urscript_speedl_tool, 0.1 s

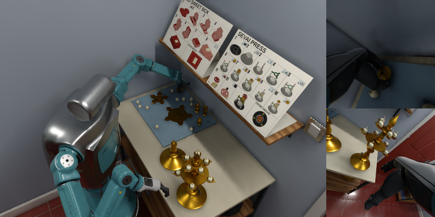R -55 1099 572, 0 100 0, 99 0 12, 96, tips 15 -12 123, 21 106 124, 4 106 125. L 111 1323 1527, 0 100 0, -17 0 -99, 41, tips 15 -18 124, 24 -74 126, 6 -74 125. Base. Camera 1347, 0 71 71, 100 1 0

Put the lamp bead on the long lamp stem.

speedl(in_tool([0.000, 0.000, 0.000, 0.00, 0.00, 0.00]), a=5) # right
rq_move(0) # right
set_thumb([0.000, 0.000, 0.000]) # right
set_index([0.000, 0.000, 0.000]) # right
set_middle([0.000, 0.000, 0.000]) # right
speedl(in_tool([0.007, 0.010, -0.029, 0.00, 0.00, 0.00]), a=5) # left
rq_move(187) # left
set_thumb([0.000, 0.000, 0.000]) # left
set_index([0.000, 0.000, 0.000]) # left
set_middle([0.003, 0.009, -0.001]) # left
set_base([0.000, 0.000, 0.00])
